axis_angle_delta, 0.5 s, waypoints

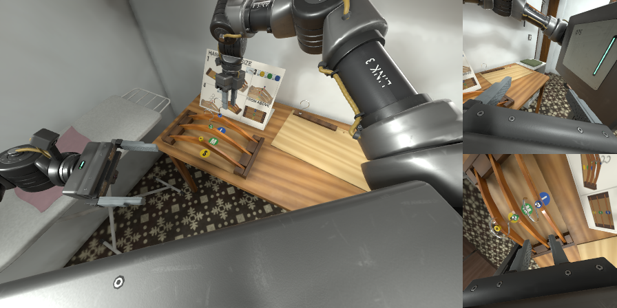R 616 -120 224, -16 11 -98, 54 -82 -18, 36. L 299 131 347, -20 -97 -12, -98 21 -6, 110. Base. Camera 118 -15 644, 52 -12 -84, -22 -97 0

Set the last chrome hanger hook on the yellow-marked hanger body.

right position: 0.3 -18.1 -6.9; rotation: 0.90 -0.06 -0.44 12.8
left position: 0.0 0.0 0.0
base: 0.0 0.0 0.0
